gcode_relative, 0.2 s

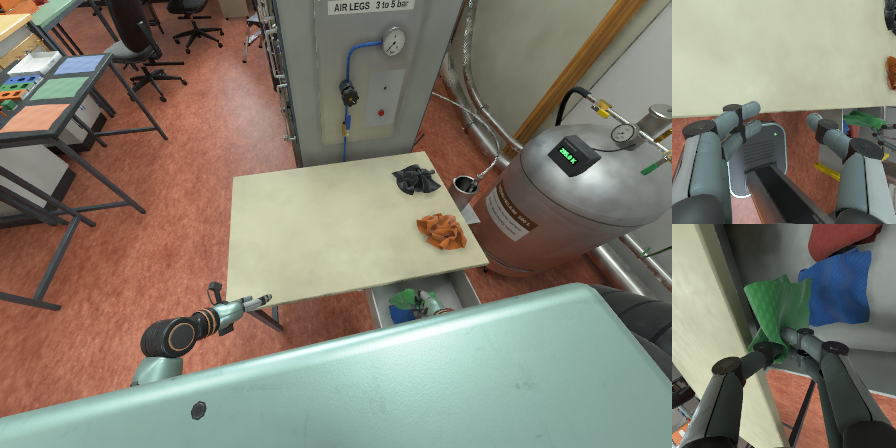R 232 -303 794, 48 -3 -88, -86 16 -48, 0, tips 0 -9 145, 12 4 147, -12 5 147. L 322 170 880, 39 -49 -78, -10 -87 49, 50, tips 0 34 145, 12 -34 146, -12 -33 147. Base. Head -12 58. Camera 117 -14 1549, 52 -11 -85, -21 -98 0

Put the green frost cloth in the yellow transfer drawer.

T1 G91 G1 X-0.3 Y-0.8 Z-20.6 A-2.2 B-1.7 C4.9 S0.0
T2 G91 G1 X0.0 Y0.0 Z0.0 A0.0 B0.0 C0.0 S50.6
